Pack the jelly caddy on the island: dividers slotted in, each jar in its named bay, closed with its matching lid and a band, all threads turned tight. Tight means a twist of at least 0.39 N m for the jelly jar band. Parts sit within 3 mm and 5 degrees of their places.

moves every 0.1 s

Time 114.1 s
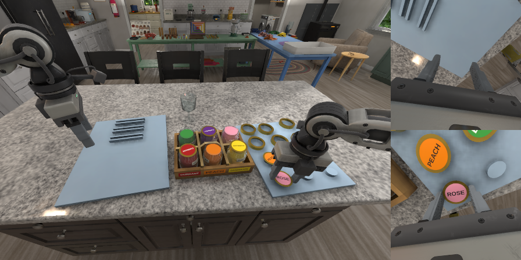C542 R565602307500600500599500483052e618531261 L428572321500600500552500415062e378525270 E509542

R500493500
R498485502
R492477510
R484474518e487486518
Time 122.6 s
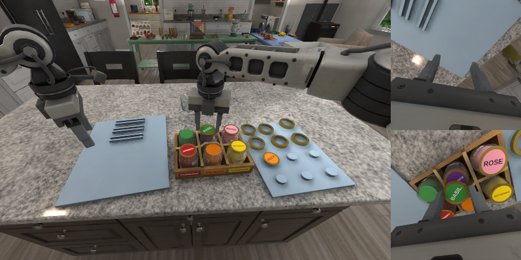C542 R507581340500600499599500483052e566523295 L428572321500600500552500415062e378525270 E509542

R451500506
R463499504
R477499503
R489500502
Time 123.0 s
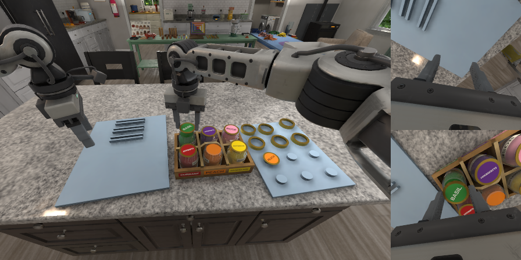C542 R494581341500600500599500483052e549524296 L428572321500600500552500415062e378525270 E509542

hold
hold
hold
hold
R501503500
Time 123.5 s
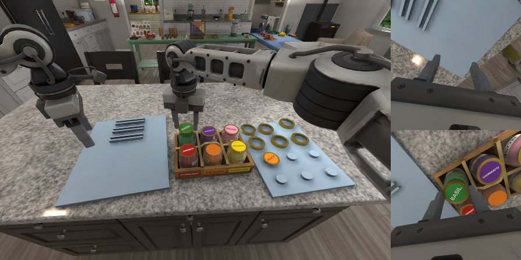C542 R493581342500600500599500483052e548525296 L428572321500600500552500415062e378525270 E509542

R501507501
R500509501
R500509500
R500507500
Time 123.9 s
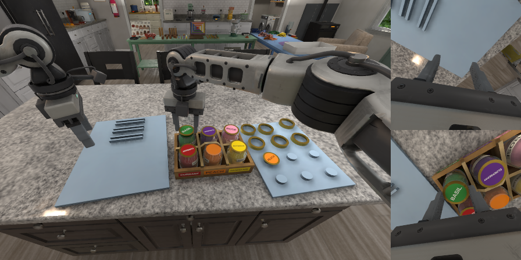C542 R493585342500600500599500483052e548526296 L428572321500600500552500415062e378525270 E509542

R500505500
hold
R500501500500500500510
hold
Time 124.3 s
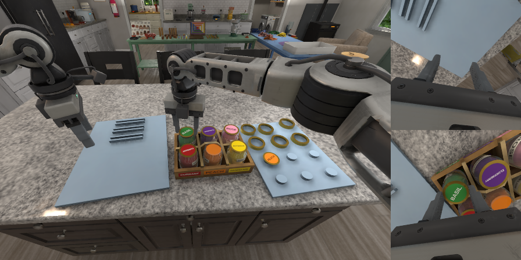C542 R493586342500600500599500483053e548527296 L428572321500600500552500415062e378525270 E509542

hold
hold
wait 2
R501494500
R503489499500499500503
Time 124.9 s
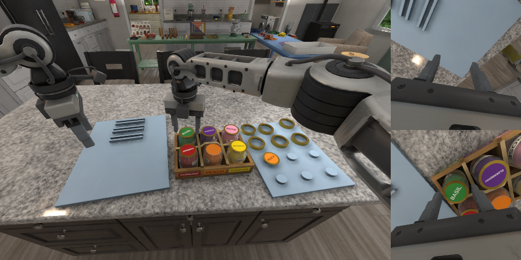C542 R493586342500600500599500483062e548527296 L428572321500600500552500415062e378525270 E509542

R512490497500498500500
R523495495500496500500
R536498492500493500500
R545499490500491500500
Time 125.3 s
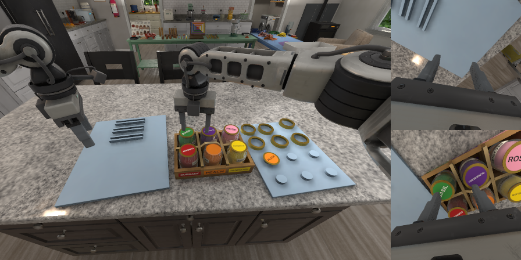C542 R500582340500600500599500488065e560524296 L428572321500600500552500415062e378525270 E509542

R550500489500491500500
R551500489500490500500
R550500489499490500500
R550500489499490500500
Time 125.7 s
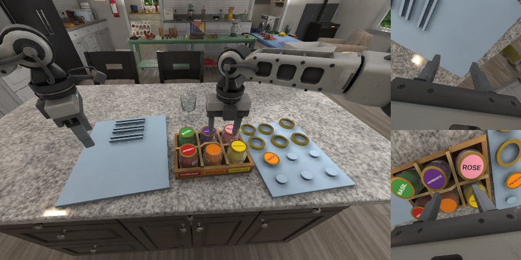C542 R524582335500600501600500504065e582524291 L428572321500600500552500415062e378525270 E509542

R550500489499491499500e541497480
R550501489500491499500e538496478
R549506489500490500500
R548512490499490500500
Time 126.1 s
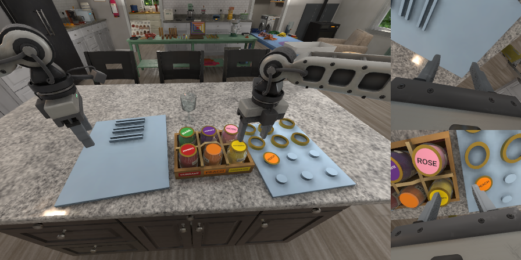C542 R546583330500600501598500519065e599523281 L428572321500600500552500415062e378525270 E509542

R543519491499490500500
R537524492500491499500
R527522494500493499500
R516515497500496500500
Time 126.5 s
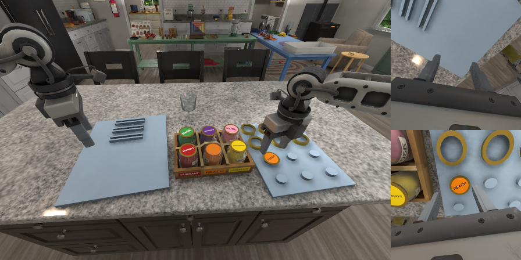C542 R561591326500600500595500530065e609528273 L428571321500600500552500415062e378525270 E509542

R507507499500498500500
hold
hold
R499508500
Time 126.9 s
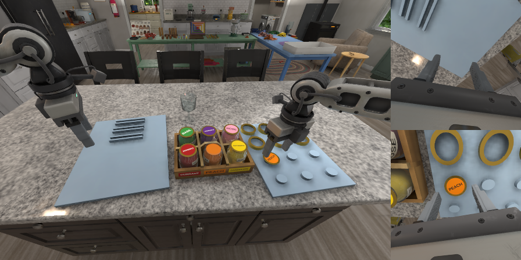C542 R564594326500600500594500533065e610529271 L428572321500600500552500415062e378525270 E509542

R499515500
R500519499
R500517500
R500511500
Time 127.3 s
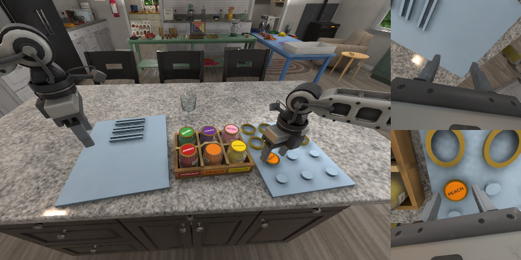C542 R564600326500600500594500533065e610532272 L428572321500600500552500415062e378525270 E509542

hold
hold
R500499500500500500482
hold
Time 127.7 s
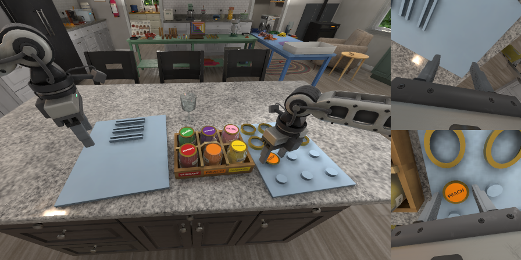C542 R563602326500600500594500533053e610532272 L428572321500600500552500415062e378525270 E509542

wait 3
R500500500500500500494
hold
hold
R499493500
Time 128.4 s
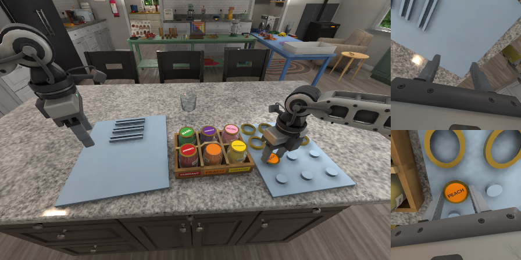C542 R563601326500600500594500533052e610532272 L428572321500600500552500415062e378525270 E509542

R497483500500499500500
R489472500500496500500
R479465499500494500500
R473465499500493500500e487480511
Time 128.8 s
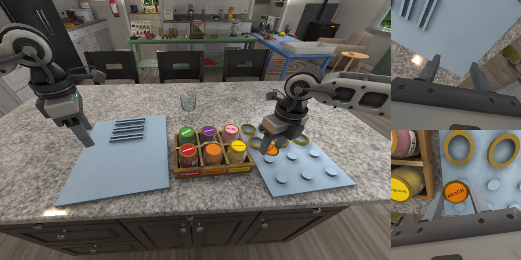C542 R557589326500600501592500539052e608528274 L428572321500600500552500415062e378525270 E509542

R470472498499492500500e484482513
R461481498499491500500e478490518
R452489498500490500500
R448495498500490500500
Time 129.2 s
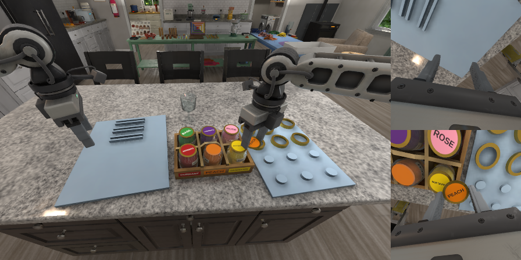C542 R542582325500600500587500550052e599523281 L428572321500600500552500415062e378525270 E509542

R448499498500490500500
R449500498500491501500
R452499498500491501500
R463499498501493500500
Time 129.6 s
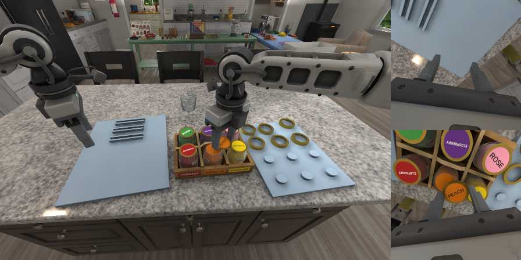C542 R520581324500600499579500562052e583523290 L428572321500600500552500415062e378525270 E509542

R476500499501496500500
R489500500
hold
hold
hold
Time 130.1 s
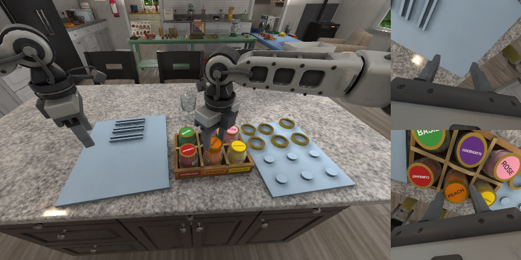C542 R514581324500600500576500564052e578523292 L428572321500600500552500415062e378525270 E509542

R501504500
R501507500
R501509500
R500509499
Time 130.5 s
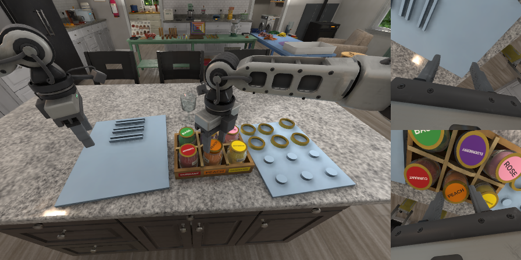C542 R514584324500600500576500564052e578524292 L428572321500600500552500415062e378525270 E509542

R500507499
R500505500
hold
R500501500500500500510
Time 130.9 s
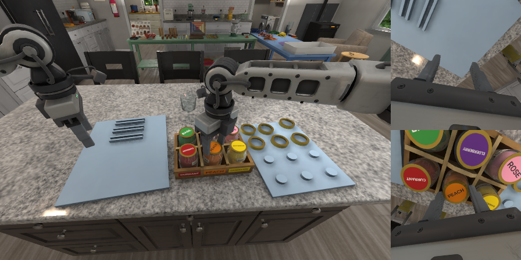C542 R514586324500600500576500564052e578525292 L428572321500600500552500415062e378525270 E509542

R500500500
hold
hold
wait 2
R500495500
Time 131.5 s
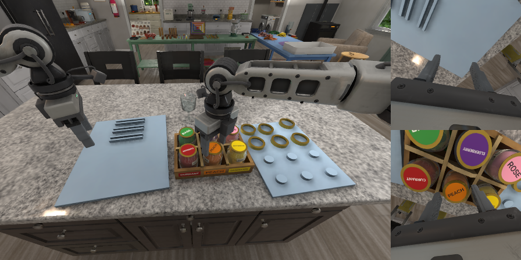C542 R514586324500600500576500564062e578525292 L428572321500600500552500415062e378525270 E509542

R500490500
R500487500
R500488500
R500493500
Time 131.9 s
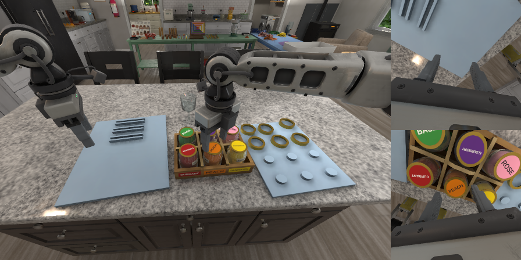C542 R514581324500600500576500564062e578523292 L428572321500600500552500415062e378525270 E509542

hold
hold
B500500501
B500500509
B500500523
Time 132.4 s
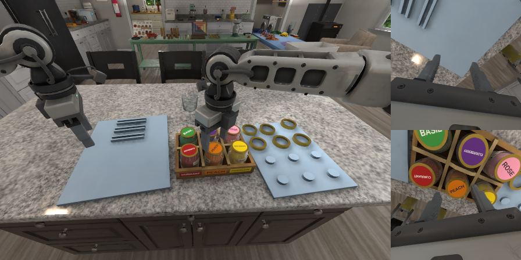C542 R514581324500600500576500564062e579523291 L428572321500600500552500415062e378525271 E509542

L499500500 B500500540
R499500500500499500500 B500500554
L499500499 B500500563
R499500500 L499500499 B500500567
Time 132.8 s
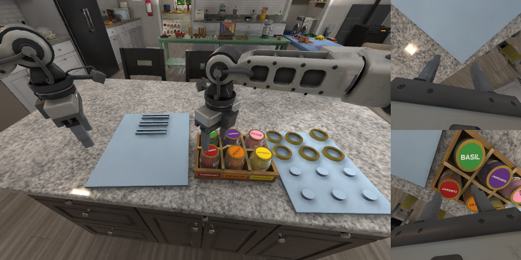C542 R514581324500600500576500565062e580523290 L428572321500600500552500415062e379525273 E509542

B500500567
B500500562
B500500552
B500500539
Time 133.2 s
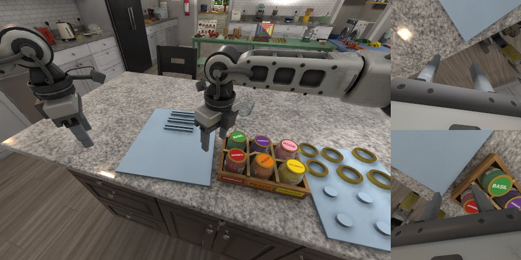C542 R514581324500600500576500565062e578523292 L428572321500600500552500415062e378525270 E509542

B500500523
R501500500 L501500501
R502500500e501496499 L502500501
hold
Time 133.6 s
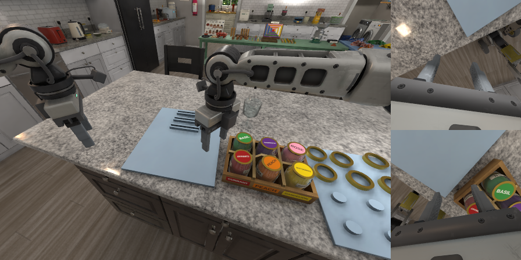C542 R514581324500600500576500565062e578522292 L428572321500600500552500415062e377525270 E509542

hold
hold
E495500
E475500
E443500
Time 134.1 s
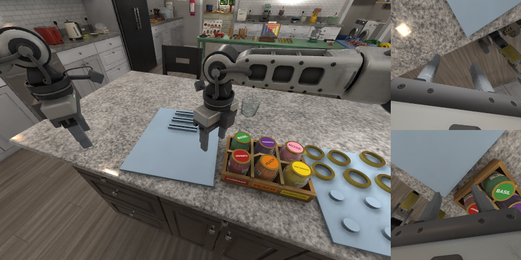C542 R511580324500600500574500567062e577522294 L426571319500600500554500416062e377525267 E507542

E409499
E384499
E376499
E387500
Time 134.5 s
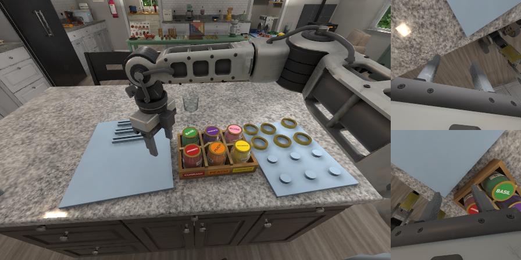C542 R470581320500600500539500592062e542522320 L394572280500600500585500447062e372525211 E482542

E414500
E449500
hold
hold
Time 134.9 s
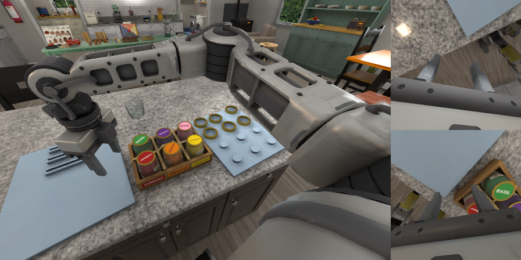C542 R445581308500600500511500599062e514522328 L384572248500600500596500473062e382525176 E466542

hold
hold
hold
hold
R506500504500502500512
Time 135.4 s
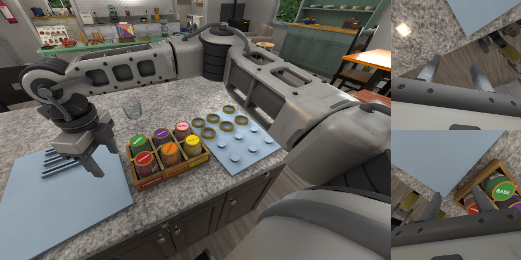C542 R444581307500600500510500600062e512522329 L383572246500600500597500475062e382525174 E465542

R514500510500506500500
R526500518500510500500
R536501524500514500500
R542501528500516500500
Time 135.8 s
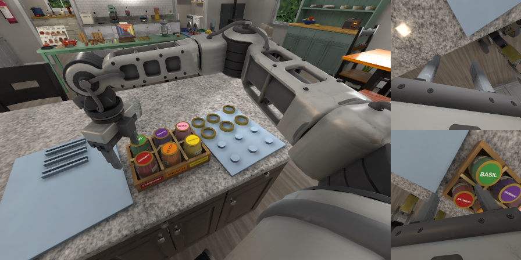C542 R454581314500600500523500597074e524522333 L383572246500600500597500475062e383525174 E465542

R543501529500517500500
R544501529500517500500
R544501529500517499500
R543501529500516499500e545498499
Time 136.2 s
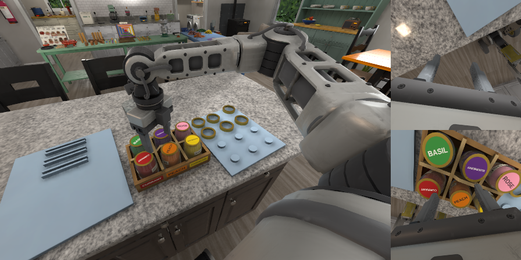C542 R475581328500600500550500587074e545523336 L383572246500600500597500475062e382525174 E465542

R543501529500516500500
R543500529500517500500
R544501530500517499500
R543501530500517500500
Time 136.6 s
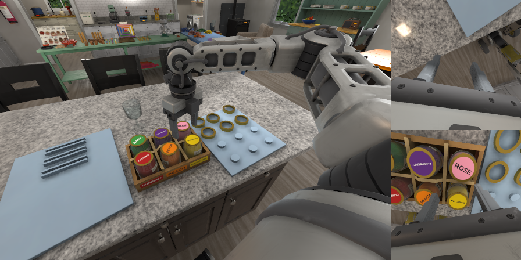C542 R494581341500600500570500571074e564524333 L383571246500600500597500475062e382525174 E465542

R543502529500517500500
R544504529500517499500
R544506529500517499500
R543508529500517500500
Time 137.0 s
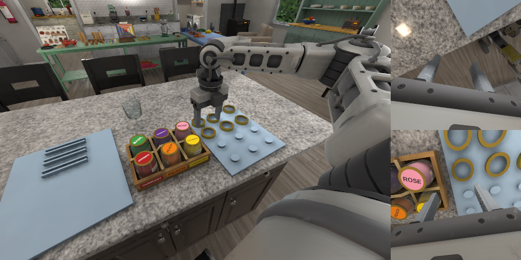C542 R511583352500600500584500554074e579527327 L383571246500600500597500475062e382525174 E465542

R542510529500517500500e524503486
R542511529500517500500
R542511529500516500500
R542512528500516499500
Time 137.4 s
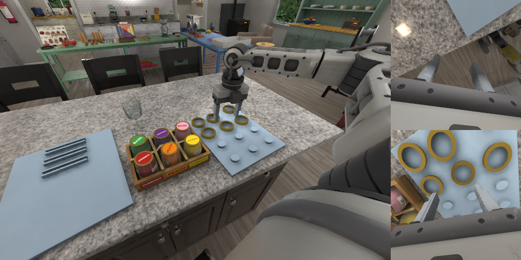C542 R532588366500600499596501528074e588529322 L383571246500600500597500475062e382525174 E465542

R542512528501517499500
R541512528501517500500
R538511526500515500500
R528508520500511500500
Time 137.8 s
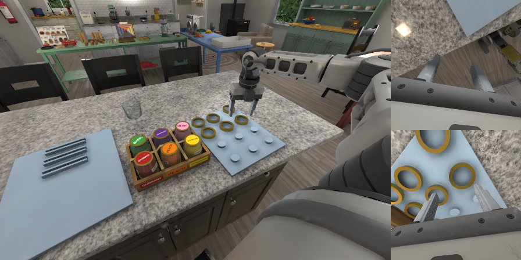C542 R549593377500600500600500505074e591531319 L383571246500600500597500475062e382525174 E465542

R518505512501507499500
R509502505501504499500
hold
hold
R499500500
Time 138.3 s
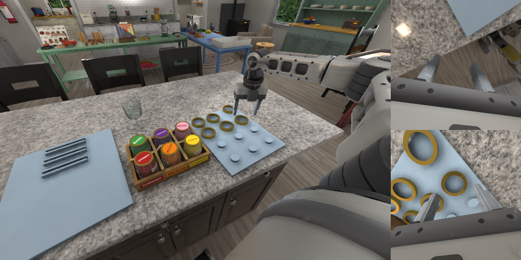C542 R552594379500600500600500499074e591531319 L383571246500600500597500475062e382525174 E465542

R499501501
R499504502
R499509503
R499516503
